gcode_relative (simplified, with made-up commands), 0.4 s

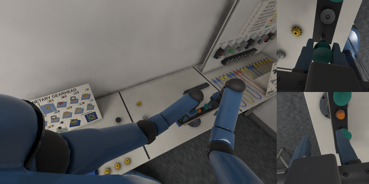R 618 -282 241, 2 0 -100, 74 68 2, 51. L 550 -129 176, 0 0 -100, -73 -68 0, 36. Base. Camera 102 24 908, 59 20 -78, 32 -95 0

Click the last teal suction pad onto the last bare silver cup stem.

T2 G91 G1 X0.5 Y-0.6 Z-8.4 A-0.6 B0.3 C0.0 S24.9
